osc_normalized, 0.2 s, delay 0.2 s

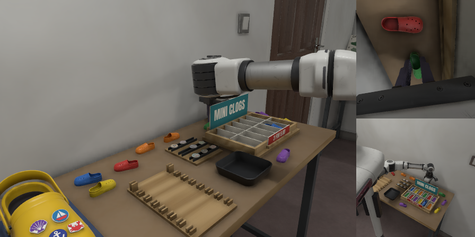R 690 -429 27, 0 0 -100, -94 35 0, 20. Base. Camera 403 515 385, 40 -85 -33, -91 -41 -3

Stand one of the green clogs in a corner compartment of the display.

[-0.002, 0.003, 0.145, 0.000, 0.000, 0.000, 1.00, 0.000, 0.000, 0.000]
